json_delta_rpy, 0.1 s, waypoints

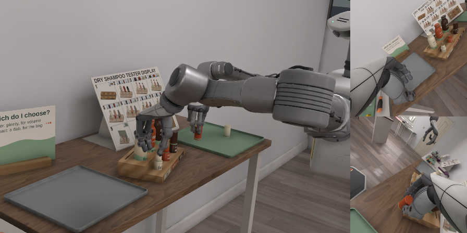R 576 -127 954, 0 0 -100, -4 100 0, 19, tips 16 32 134, 25 68 136, 6 67 134, -11 46 61. L 502 398 1053, -1 0 -100, -97 25 1, 31, tips 15 -27 134, 26 -74 135, 7 -74 135, -11 -44 71. Base. Camera -22 1462 1497, 39 -88 -28, -90 -42 7

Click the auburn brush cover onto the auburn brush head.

{"right": {"position": {"x": 11.3, "y": 53.2, "z": 12.1}, "rotation": {"roll": 0.2, "pitch": 0.2, "yaw": 0.3}, "grip": 0.05, "thumb": {"thumb_x": 1.7, "thumb_y": 18.3, "thumb_z": -5.7}, "index": {"index_x": -1.5, "index_y": -11.1, "index_z": -3.2}, "middle": {"middle_x": -0.1, "middle_y": -7.5, "middle_z": -2.9}, "ring": {"ring_x": 0.0, "ring_y": 1.2, "ring_z": -0.5}}, "left": {"position": {"x": 0.0, "y": -0.4, "z": 0.1}, "thumb": {"thumb_x": 0.0, "thumb_y": 0.8, "thumb_z": -0.1}, "middle": {"middle_x": 0.2, "middle_y": -0.9, "middle_z": -0.2}, "ring": {"ring_x": 0.0, "ring_y": 0.0, "ring_z": -0.5}}, "base": {"forward": -0.1, "left": -0.6, "turn_left": 0.0}}
